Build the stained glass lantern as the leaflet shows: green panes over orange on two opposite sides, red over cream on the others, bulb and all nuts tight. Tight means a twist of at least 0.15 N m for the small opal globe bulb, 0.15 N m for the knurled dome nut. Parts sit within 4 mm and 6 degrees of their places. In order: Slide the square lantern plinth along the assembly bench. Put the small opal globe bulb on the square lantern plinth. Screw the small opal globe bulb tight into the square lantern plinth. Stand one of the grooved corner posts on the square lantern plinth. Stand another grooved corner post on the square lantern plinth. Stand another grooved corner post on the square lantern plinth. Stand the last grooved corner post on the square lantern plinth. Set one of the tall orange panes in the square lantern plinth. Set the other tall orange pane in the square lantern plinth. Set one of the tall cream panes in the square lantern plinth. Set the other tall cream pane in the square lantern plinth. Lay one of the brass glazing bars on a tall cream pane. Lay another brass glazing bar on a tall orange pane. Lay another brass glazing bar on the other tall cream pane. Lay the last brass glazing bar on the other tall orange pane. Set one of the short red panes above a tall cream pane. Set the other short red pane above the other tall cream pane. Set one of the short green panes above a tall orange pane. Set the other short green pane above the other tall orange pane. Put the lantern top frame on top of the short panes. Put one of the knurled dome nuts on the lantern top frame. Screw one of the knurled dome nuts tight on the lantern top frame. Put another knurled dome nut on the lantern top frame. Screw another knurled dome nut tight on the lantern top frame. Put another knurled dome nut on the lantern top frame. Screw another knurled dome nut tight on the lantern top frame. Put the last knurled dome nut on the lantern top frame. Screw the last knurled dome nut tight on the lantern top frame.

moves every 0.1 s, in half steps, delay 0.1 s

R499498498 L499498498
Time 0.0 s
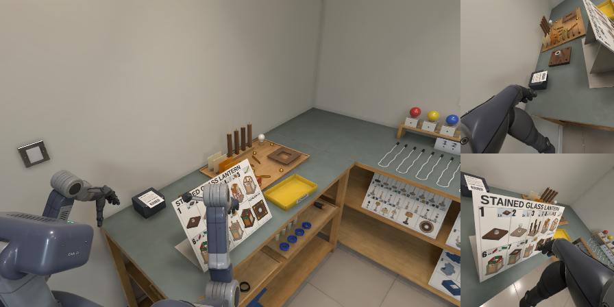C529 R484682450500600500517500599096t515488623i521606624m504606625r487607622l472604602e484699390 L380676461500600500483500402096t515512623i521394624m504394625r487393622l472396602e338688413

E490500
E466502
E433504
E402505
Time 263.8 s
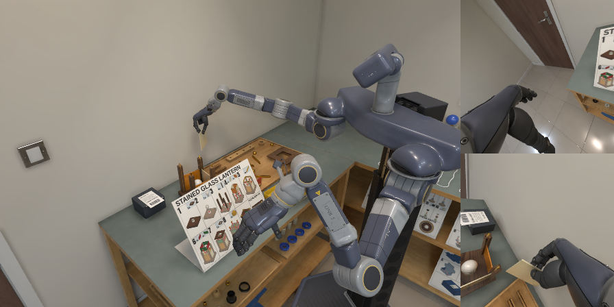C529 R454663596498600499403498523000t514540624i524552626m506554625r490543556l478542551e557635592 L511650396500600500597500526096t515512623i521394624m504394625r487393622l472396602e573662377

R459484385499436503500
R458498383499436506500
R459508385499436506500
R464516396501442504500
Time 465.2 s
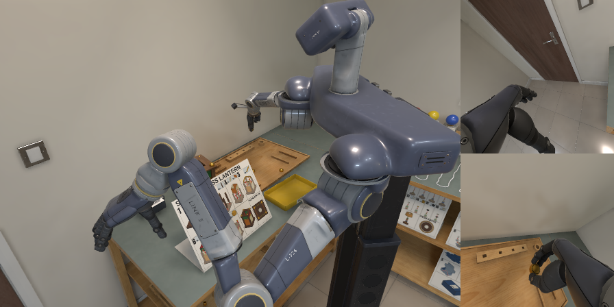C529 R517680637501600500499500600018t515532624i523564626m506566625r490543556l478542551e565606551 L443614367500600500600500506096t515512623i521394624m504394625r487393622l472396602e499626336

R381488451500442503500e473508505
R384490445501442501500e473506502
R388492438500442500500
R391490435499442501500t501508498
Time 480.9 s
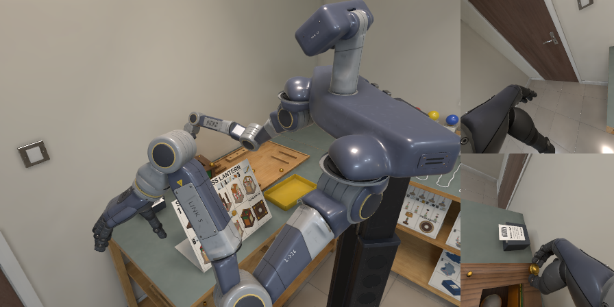C529 R428687566500600500400500491020t515529624i523565625m506564625r490540565l478539559e518640529 L443614367500600500600500506096t515512623i521394624m504394625r487393622l472396602e499626336

R503498500500540500500t501508498i499496499m500496499r500500497l501501497
R503498497500552500500t501506499i499497499m500497499r500500497
R503498497500558500500r500500497l501500498
R501498499500562500500r500500497l500500498
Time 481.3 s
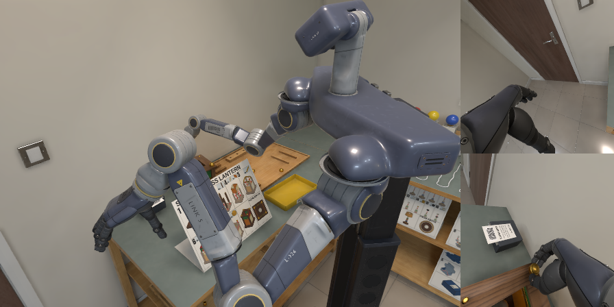C529 R428687566500600500403501523019t514530624i523564625m506564625r490540561l479540556e521645527 L443614367500600500600500506096t515512623i521394624m504394625r487393622l472396602e499626336

R501498499501566501500r500500497l500500498
R501498499501566501500
R501498499500568500500t502508498r500501498l500501498
R501498499500572500500t502509498m500496499
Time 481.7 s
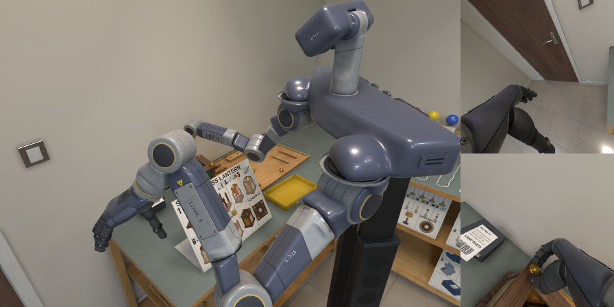C529 R428687566500600500426500567019t514530624i523564625m506564625r491540559l479540554e521649522 L443614367500600500600500506096t515512623i521394624m504394625r487393622l472396602e499626336

R503498500500574500500t502510497i500496499l500501498
R503498500500576500500m500495498r499501499e447472491
R503498500501578499500i499495499l500501499
R503498500501576499500r499501499
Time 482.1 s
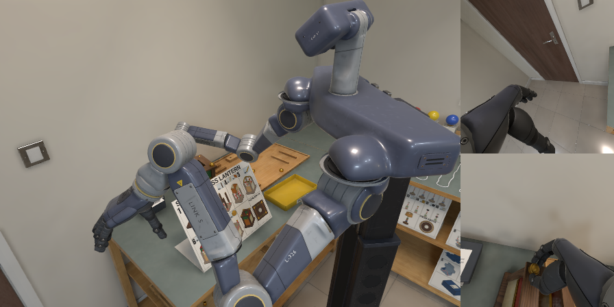C529 R428687566499600500473500596018t514530624i524564625m507564625r490541557l478541552e513647518 L443614367500600500600500506096t515512623i521394624m504394625r487393622l472396602e499626336

R503496497500562500500
R503496497500548500500t502507499i500497500m499497500r500502499
R504496498500532500500m499497499
R504498498500516500500r500501500
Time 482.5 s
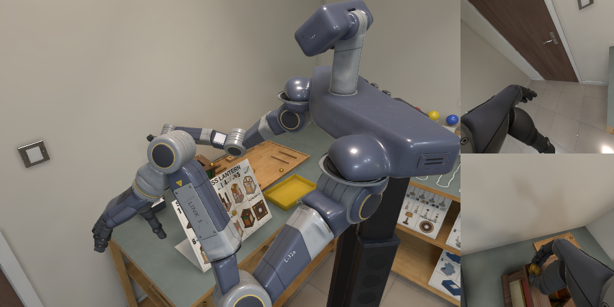C529 R428687566500600500516500599019t514530624i524564625m506564625r490543556l478542551e501638515 L442614367500600500600500506096t515512623i521394624m504394625r487393622l472396602e499626336

R504498498500506500500i499497499
hold
hold
hold
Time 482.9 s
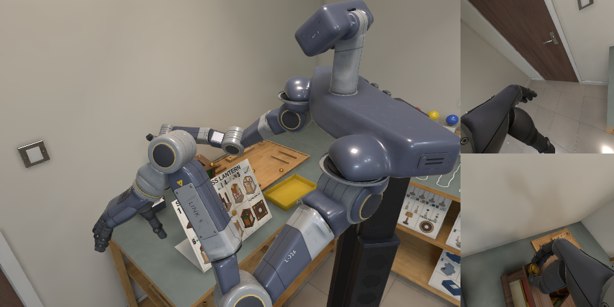C529 R428687566500600500521500598019t514530624i524564625m506563625r490543556l478542551e498636514 L443614367500600500600500506096t515512623i521394624m504394625r487393622l472396602e499626336

hold
R501498499500496500500t501504499i500498499m500499499
R500498500500492500500t500499500i500499500m500499500
R503498500500480500500t500498500i500502500m500501500
R503498500500464500500t500497500i500503500m500503500
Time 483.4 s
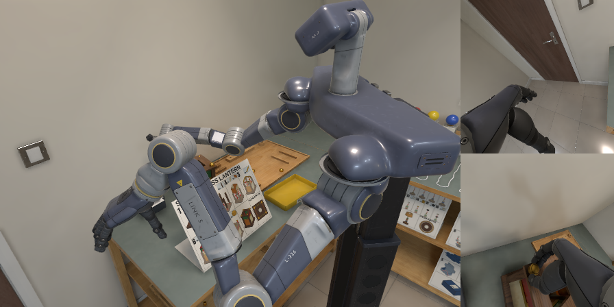C529 R428687566500600500516500599020t514529624i524564625m506564625r490543556l478542551e499636515 L443614367500600500600500506096t515512623i521394624m504394625r487393622l472396602e499626336

R503500500500436500500t500498500i500504500m500504500
R503500500500412500500e573548519
R504498498499402501500i500501500m500501500
R503498497499400501500t500499500r500499502l500499501
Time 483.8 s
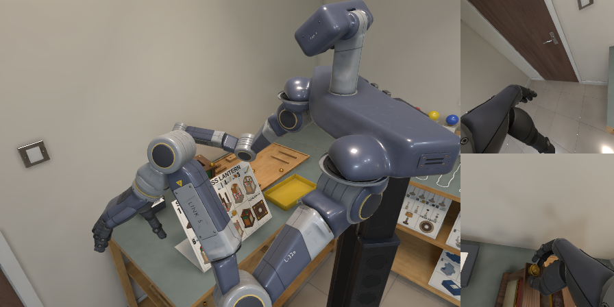C529 R428687566501600500463500593026t514526624i524568625m506567625r490543556l478542551e511646518 L443614367500600500600500506096t515512623i521394624m504394625r487393622l472396602e499626336

R501498499500404500500m500501500r500498503l501498503
R501498499500408500500t501499500r500499503l501497503
R501498499499412501500r500499506l501499505
R503498500499418501500r500499505
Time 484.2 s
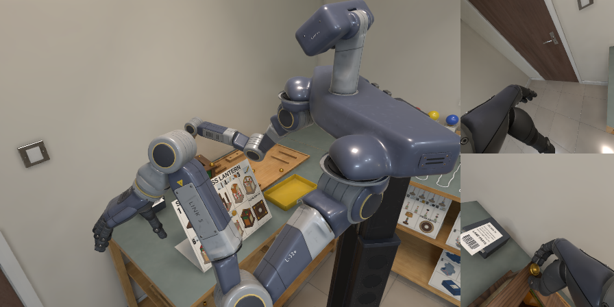C529 R428688566501600500411501546028t515525624i524568625m506568625r490541560l479539554e521648522 L443614367500600500600500506096t515512623i521394624m504394625r487393622l472396602e499626336

R503496500500432503500r500499505l500500503
R503496500500446503500t500504500i500496500m500497500r500499503l500500503
R501496499499464501500t500505500i500495500m500496500r500500502
R501496499499480501500t500505500i500495500m500496500e489480514
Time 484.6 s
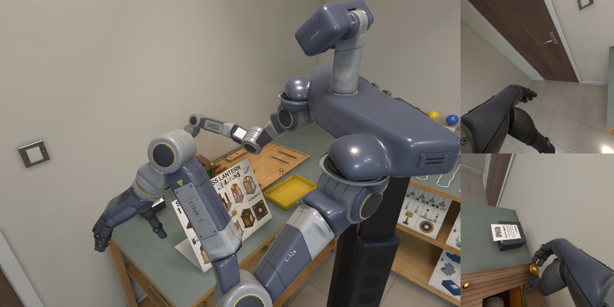C529 R428687566500600501400500500024t515527624i524566625m506567625r490540565l479539559e519643527 L443614367500600500600500506096t515512623i521394624m504394625r487393622l472396602e499626336

R503498497t500502500i500499500m500498500
R504498498500504500500t500504499i500499500r500500499
R503498497500516500500t501508498i499497499m500498499r500500497l500500498
R503498497500528500500t501511497i499495498m500497498l501500497
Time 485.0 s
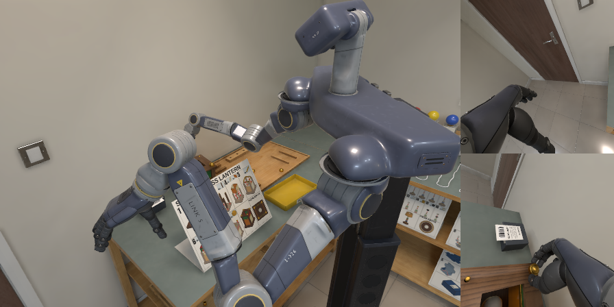C529 R428687566500600500400500497020t515529624i524565626m506564625r490540566l479539560e519641529 L443614367500600500600500506096t515512623i521394624m504394625r487393622l472396602e499626336

R501498499500544500500i499494498r500500497
R501498499500558500500t502510497i499493498m500495499r500500497l501501497
R501498499500566500500m500496499r500500497
R501498499500568500500r500500497l500500498
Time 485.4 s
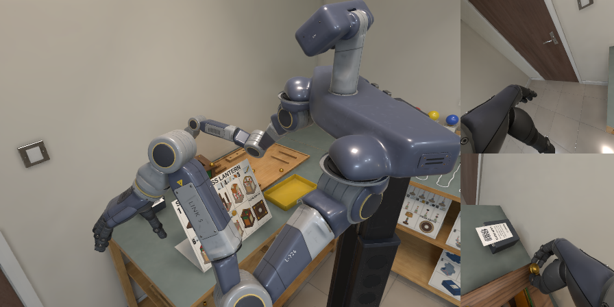C529 R428687566500600500404500527018t514531624i524564625m506563624r490540562l479539556e522646525 L443614367500600500600500506096t515512623i521394624m504394625r487393622l472396602e499626336

R501498499500572500500r500500497l500500498
R501498499500574500500
R501498499500576500500t502511497r500501498l500501498e466490487
R501498499501580499500
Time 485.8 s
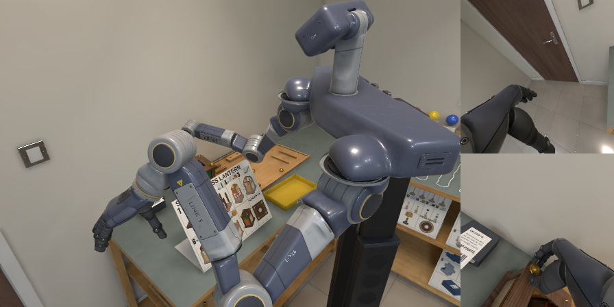C529 R428688566500600499437500577018t514530624i524563625m506563624r490540559l479540553e519649520 L443614367500600500600500506096t515512623i521394624m504394625r487393622l472396602e499626336

R503498500501584499500
R503498500500582500500r500501498l500501499
R501498499500570500500
R503496497500554500500
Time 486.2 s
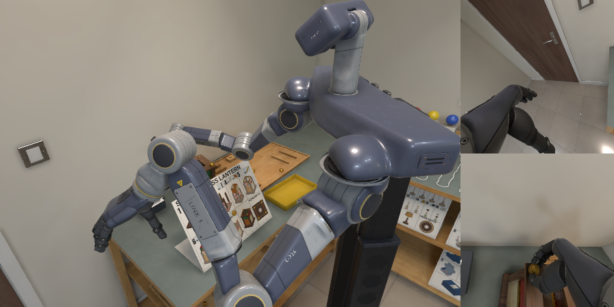C529 R428688566499600500486500599018t514530624i524563625m506563624r490541557l478541552e508644517 L443614367500600500600500506096t515512623i521394624m504394625r487393622l472396602e499626336

R504496498499534499500t503511497r499502499l500500499
R503498500500518497500t503509498i499495499m500498499
R504498498501508499500t503507499i499496499m500498500
hold
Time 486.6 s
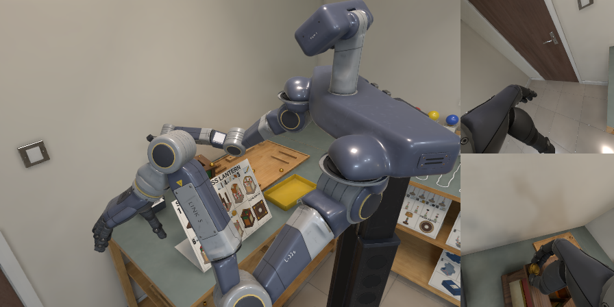C529 R428687566500600500515500599018t514530624i524563625m506563624r490543556l478542551e500637515 L443614367500600500600500506096t515512623i521394624m504394625r487393622l472396602e499626336

Ri499495499
Rr500500501
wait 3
R503500500
hold
hold
R501500499499496501500t502506499i499496499m500499500
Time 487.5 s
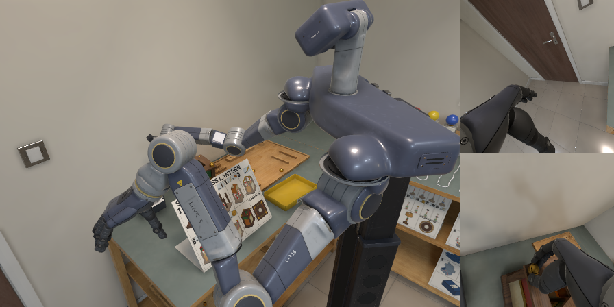C529 R428687566500600500515500599018t515530624i524563626m506563625r490543556l478542551e500637515 L443614367500600500600500506096t515512623i521394624m504394625r487393622l472396602e499626336

R501500499499490501500t501502500i500499500
R503500500500478500500t500499500i500501500m500501500
R503500500500460500500t500498500i500502500m500502500
R501500499500432500500t500497500i500504500m500504500e558542517
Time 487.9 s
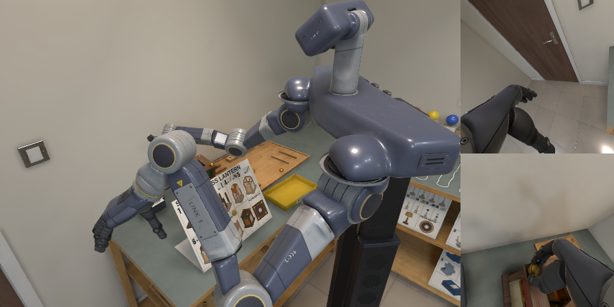C529 R428687566500600500509500600019t515529625i524564626m506563625r490543556l478542551e502639516 L443614367500600500600500506096t515512623i521394624m504394625r487393622l472396602e499626336

R501500499500408500500t500497500i500504500m500504500
R504498498500400500500
R504498498499402501500r500499502l500499501
R501498499499406501500r500498503l501498502
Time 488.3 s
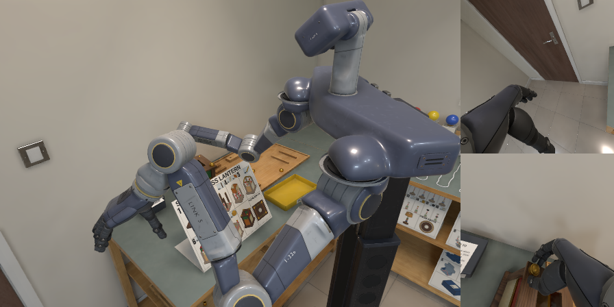C529 R428688566501600500455501589027t515526625i524568626m506567625r490543556l478542551e516648519 L443614367500600500600500506096t515512623i521394624m504394625r487393622l472396602e499626336

R500498500500410503500r500498503l501498505e523486531
R500498500500414503500r500500502
R503498500499420501500r500500502
R503496500499432501500r500500502l500500502
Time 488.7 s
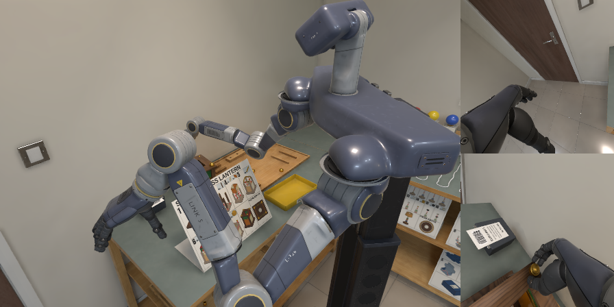C529 R427688566501600500405501531028t516525625i524569626m506568625r490541560l478539555e522646525 L443614367500600500600500506096t515512623i521394624m504394625r487393622l472396602e499626336

R503496500499448501500t499505500i500495500m500496500r500499506l500500504
R501496496499466501500t499506500i500494500r500499505
R503496497500482500500t500506500i500494500m500495500
R503498497500496500500t500503499i500498499m500499500
